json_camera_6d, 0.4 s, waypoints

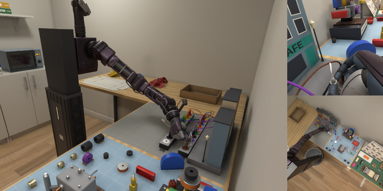R 203 193 761, 67 74 -8, -43 30 -85, 2, tips 15 29 90, 15 50 92, 5 38 52, -8 36 47, -18 35 43. Base. Camera 490, 3 -94 -35
{"arm": {"position": [0.203, 0.193, 0.761], "rotation": [0.606, -0.604, -0.517, -0.429, 0.299, -0.852], "gripper": 0.002, "thumb": [0.015, 0.029, 0.090], "index": [0.015, 0.050, 0.092], "middle": [0.005, 0.038, 0.052], "ring": [-0.008, 0.036, 0.047], "little": [-0.018, 0.035, 0.043]}, "base": [0.000, 0.000, 0.000]}

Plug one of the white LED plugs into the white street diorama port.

{"arm": {"position": [0.203, 0.197, 0.762], "rotation": [0.606, -0.604, -0.517, -0.430, 0.299, -0.852], "gripper": 0.000, "thumb": [0.016, 0.037, 0.087], "index": [0.016, 0.043, 0.088], "middle": [0.005, 0.038, 0.052], "ring": [-0.009, 0.037, 0.047], "little": [-0.018, 0.034, 0.043]}, "base": [0.000, 0.000, 0.000]}
